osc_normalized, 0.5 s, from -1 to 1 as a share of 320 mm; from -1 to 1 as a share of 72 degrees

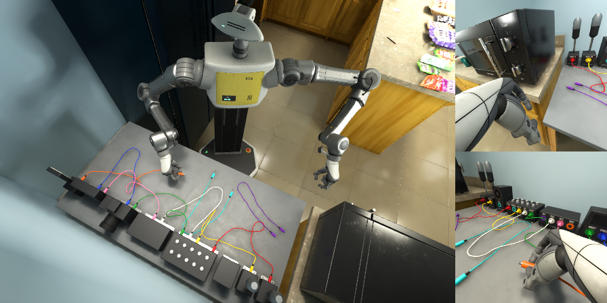R 394 -323 75, 8 51 -86, 97 -24 -5, 0, tips 18 40 122, 19 62 123, 7 48 68, -11 46 60. L 513 402 162, 10 -36 -93, -97 -26 0, 10, tips 17 -32 123, 18 -70 124, 7 -47 81, -11 -43 71. Base. Camera 880 -134 1229, -47 7 -88, 7 100 4

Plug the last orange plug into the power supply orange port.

[0.159, -0.143, 0.068, 0.044, 0.071, -0.479, 1.00, 0.007, 0.036, -0.033, 0.008, -0.032, -0.040, 0.000, 0.000, 0.000, 0.000, 0.000, 0.000, 0.001, 0.001, -0.001, 0.000, 0.000, 0.000, 0.79, 0.000, 0.000, 0.000, 0.000, 0.000, 0.000, 0.000, 0.000, 0.000, 0.000, 0.000, 0.000, 0.000, 0.000, 0.000]
